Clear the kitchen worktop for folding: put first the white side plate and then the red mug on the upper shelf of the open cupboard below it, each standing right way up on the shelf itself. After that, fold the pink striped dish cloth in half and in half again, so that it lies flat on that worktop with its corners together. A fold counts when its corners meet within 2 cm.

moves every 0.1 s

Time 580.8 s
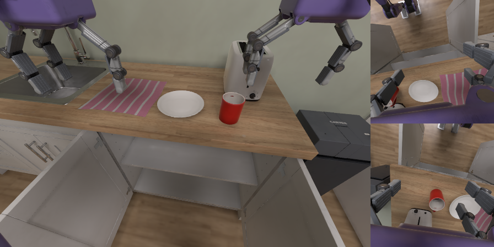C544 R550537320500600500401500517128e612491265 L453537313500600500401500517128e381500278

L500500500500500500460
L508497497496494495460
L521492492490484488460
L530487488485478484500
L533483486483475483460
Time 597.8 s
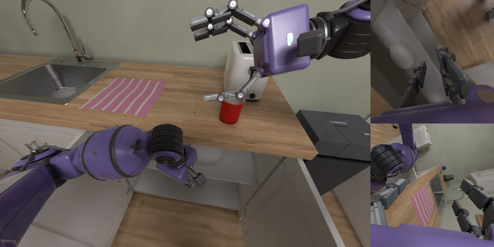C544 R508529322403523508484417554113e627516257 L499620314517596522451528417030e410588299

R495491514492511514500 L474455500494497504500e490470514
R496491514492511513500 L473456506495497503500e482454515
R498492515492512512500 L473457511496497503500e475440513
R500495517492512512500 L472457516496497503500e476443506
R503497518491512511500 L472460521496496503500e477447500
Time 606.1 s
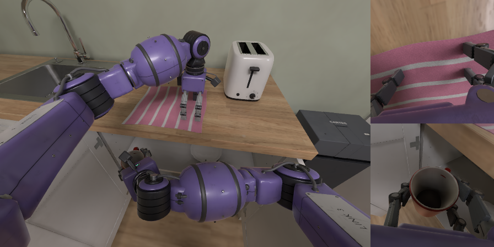C544 R454621322454557568583500556075e566593289 L509596372500600500483500401128e441550325

R505548525499515500500 L499489500500499500490
R510545529499515500500 L490481502500499500460
R515543532500515500500 L482477504500500500460
R519539535500515500500 L474478507500500500460e482485498
R522535538500514500500 L468480508500500500460e476479497
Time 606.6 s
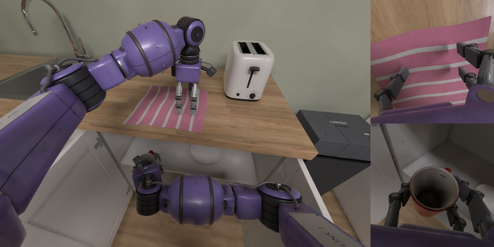C544 R459646339475557578595500530075e558604282 L502586374500600500484500401100e436544324

R526532540500514500500 L464483509500500500471e474481495
R528528541500514500500 L462487509
R531524542500513500500 L462489510
R532522541500512500500 L462492510
R531518539500510500500 L461494510
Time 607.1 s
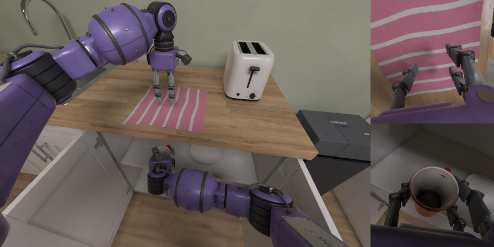C544 R473661361495557582600500506075e553605280 L481579379500600500483500401071e423537321

R529513535500509500500 L461496509
R524509528500508500500 L464498509
R518506521500506500500 L468500508
R511502512 L476504506
R505500504 L483506504
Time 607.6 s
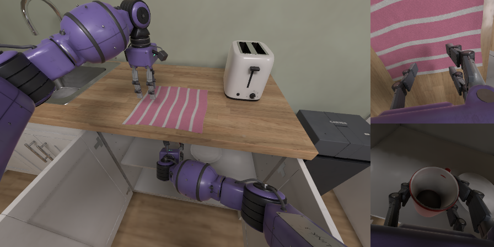C544 R484666374504557582600500495075e550604282 L462578384500600500483500401071e414537317

L492504502
hold
L500500500
R501499500
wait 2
R500514505
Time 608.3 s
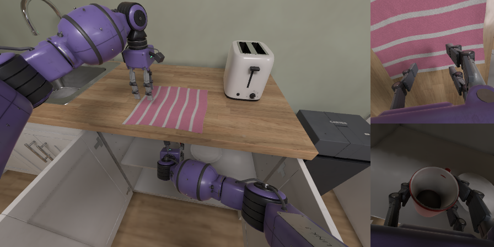C544 R484666374504557582600500494075e550604282 L460579385500600500484500401071e413537317

R501528510
R501528509
R500520506
R500512502
R500506500499500500528
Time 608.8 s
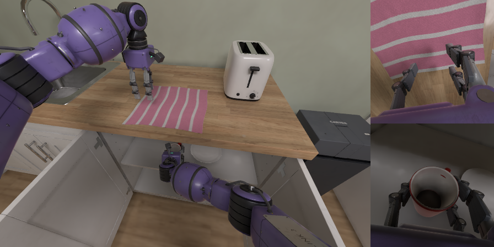C544 R484678378504557582600500494075e540605281 L460579385500600500484500401071e413537317

hold
R500500500
hold
hold
hold
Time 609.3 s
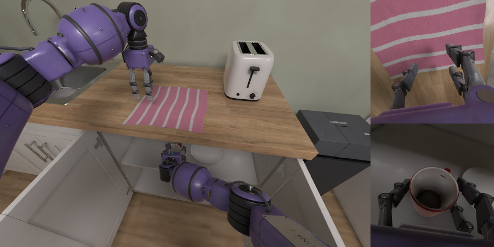C544 R484679378504558582600500494103e540605281 L460579385500600500484500401071e413537317

hold
hold
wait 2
R499495492
R499489483
R499485476
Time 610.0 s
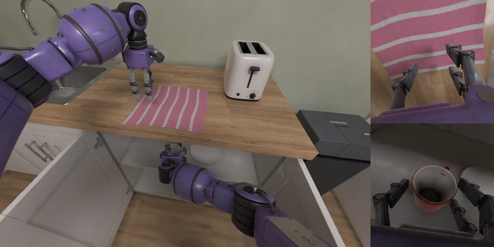C544 R484677374504558582600500495104e544606280 L460579385500600500484500401071e413537317

R499483472
R498484469 Le499497499
R497483468
R489481466496496501500
R480479464491492503500
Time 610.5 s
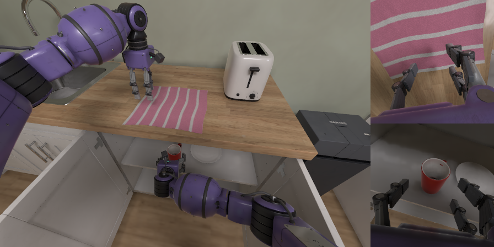C544 R483668359503559581600501496104e556609276 L460580385500600500484500401071e413537317

R477476463489491504500
R476474461488490504500
R477472460487491504500e509493508
R479470461487492504468
R481466462487493504500
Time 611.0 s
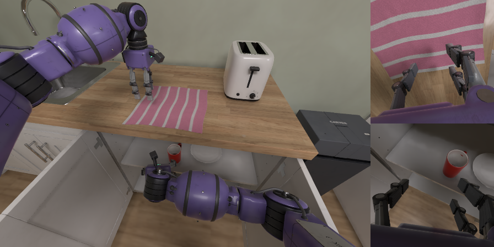C544 R469652335484576563599510513104e562606278 L460579385500600500484500401071e413537317

R485463464486495504500
R489460466486497505500
R493457469487499505500
R498454474488502505500
R503451480488505506500
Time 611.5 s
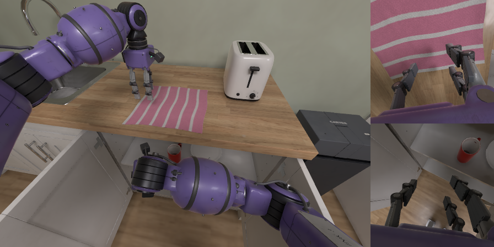C544 R465629317474587543597523512072e561602282 L460579385500600500484500401071e413537317

R509449487489507506500
R515450494491509507500e500486512
R519451502492512507500e512473520
R521452509492514507500e521459526
R522454516493515508500e528452526
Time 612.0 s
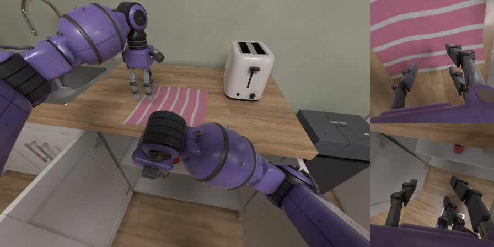C544 R472604314470589534593535492072e565590291 L460579385500600500484500401071e413536317

R523457521494516508500e531449522
R523461526495517506500e531447517
R521465530495517505500e524455511
R519472531495517504500e513471507
R518479532495518502500e507475506
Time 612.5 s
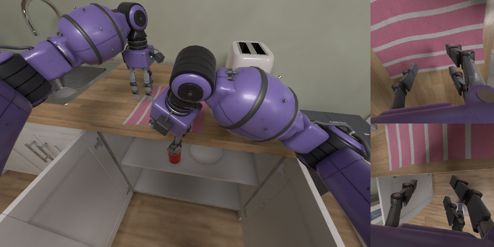C544 R484583328469589534581543460072e578566300 L460579385500600500484500401071e413537317

R516484532495518501500e504471507
R514487531495518500500e499476507
R513492528495518499500e496482506
R512495527495517498500e497477506
R512498526494517498500e495479506
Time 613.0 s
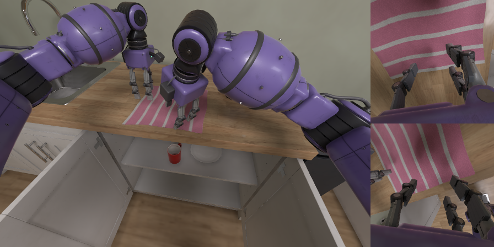C544 R493576346482593533559537428072e578553303 L460579385500600500484500401071e413537317

R511499525493517499500e490485506
R511500523493517498500e492481505
R511500523494517498500e492480505
R511501522493517499500e488489505
R511503521493517499500e486492505
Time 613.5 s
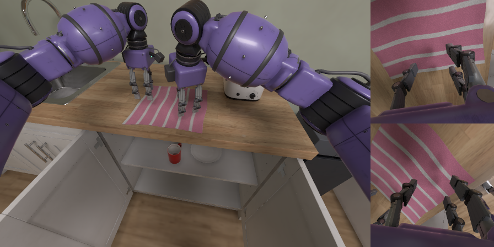C544 R500576359494597522532523408072e572544306 L460579385500600500484500401071e413537317

R511503521493517499500e487490504
R511504520493516500500e489485504
R510504519493516500500e487486504
R511504518493517500500
R510504517493515500500
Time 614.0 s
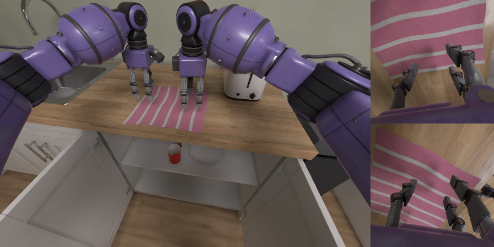C544 R505578369500600510504510401072e564538308 L460579385500600500484500401071e413537317

R509503516494513501500
R507503513496511501500
R505502509497508500500
R503501504499504499500
R501500501
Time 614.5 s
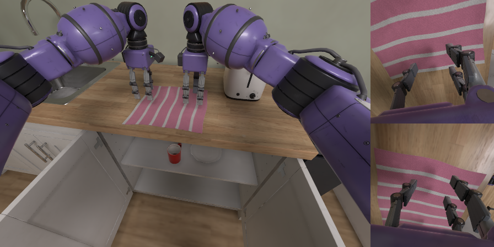C544 R509579376500600500483500402072e557536310 L460579385500600500484500401071e413537317

hold
hold
R500511500 L500510500
R500521499 L499520501500501500500
R500524499 L499524501
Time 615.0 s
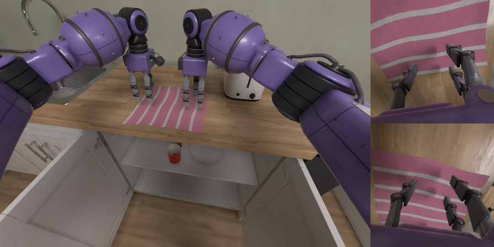C544 R509584376500600500483500401072e558539310 L460584385500600500483500401071e413539317

R500520501 L500521501
R500514500 L501514500
R500508500500501500486 L500508500500500500486
R500504502 L500504502
R500501504500500500472 L501502504500500500472
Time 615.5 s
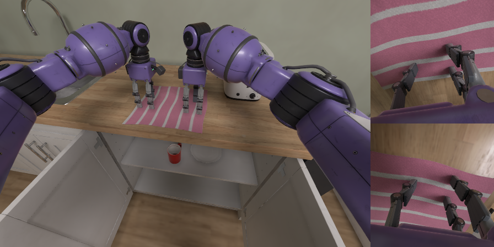C544 R509591377500600500482500402071e558543309 L460591385500600500483500402068e413542317

R501501506 L501501505
R501502507500500500490 L501502506500500500490
R501503506500500500490 L501503507500500500490
R501503506500500500490 L501503507500500500490
R502503507500500500490 L501503506500500500490
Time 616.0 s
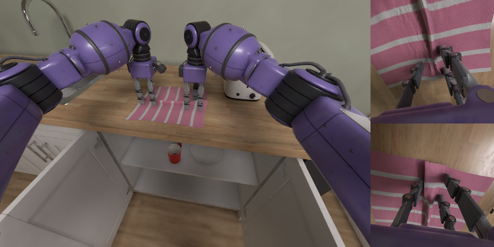C543 R510590380500600500482500402047e555541310 L461590388500600500483500401044e416542319

R501503507500500500490 L501503507
R501503506500500500490 L501503507
R501503506500500500490 L501503506500501500490
R501503504500500500490 L500503504500500500490
R501503502500500500490 L500503502500500500490
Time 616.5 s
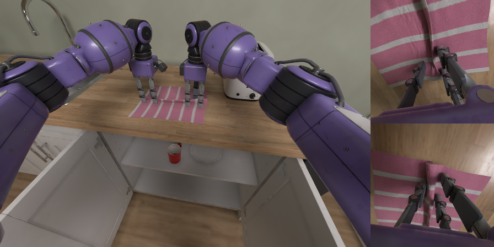C544 R510590382500600500482500402023e552540310 L461590391500600500483500402034e419541320

R500502501500500500490
R500502501500500500490
R500502500500499500490 L500503500500500500490
R500502500500499500490 L500503500500500500490
R500502501500500500490 L500502500500500500491e499497500
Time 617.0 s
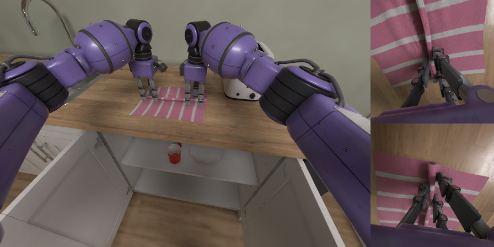C544 R510590382500600500483500402015e552540310 L461590391500600500482500402013e419542319

R500502501500500500492 L500502500500500500493
R500502500500500500492
R500502500500500500492 L499501501500500500495
R500501500500500500494
hold
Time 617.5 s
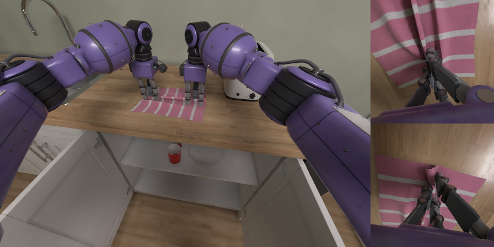C544 R510591382500600500483500402003e552540310 L461591391500600500482500402000e418541319

R501500500500500500495
hold
L500500500
L499499500
R501495501 L499494500
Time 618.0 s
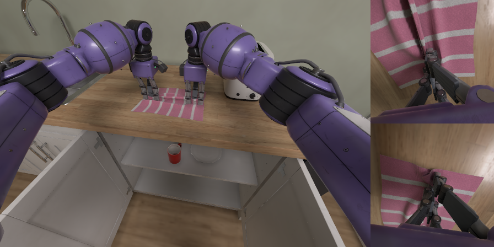C544 R510591382500600500483500401000e552540310 L461591391500600500482500402000e418541319

R501488501 L499487500
R501479500 L499479500
R500473499 L499474500
R500474499 L499474500
R501479500 L499479500
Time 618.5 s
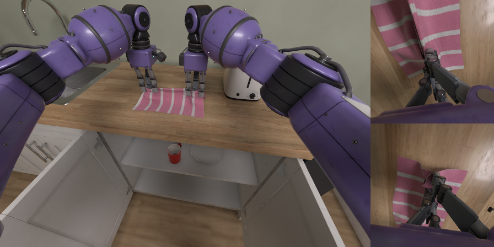C544 R510580382500600500483500402000e551535310 L461580391500600500482500402000e419536320

R501488501 L500488501
R500496500
hold
hold
hold
hold
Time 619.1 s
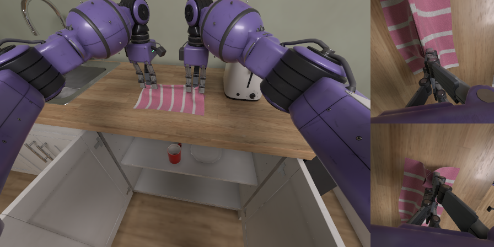C544 R510576382500600500483500402000e550533310 L461577391500600500482500402000e420535320

R501489501 L500488501
R501476502 L500476502
R501466504502500500500 L500466504502500500500
R501462506504500499500 L501462505503500500500
R501462506505500499500e494473497 L501462506505500499500e503479499
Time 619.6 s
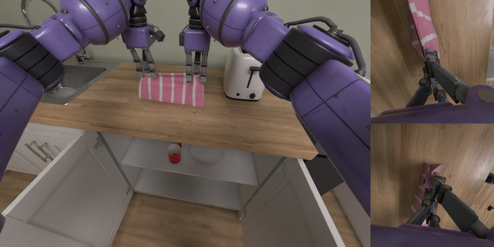C544 R511563384500600503483503402000e546524310 L462563393500600502482502402000e423528321

R501466505506500499500 L501466505507500499500e497481497
R500474499508501498500 L499474498508500499500
R498484490509500498500 L498484491508500499500
R497498481509500498500 L496499482509500498500
R496512475509500498500 L495512475510500498500
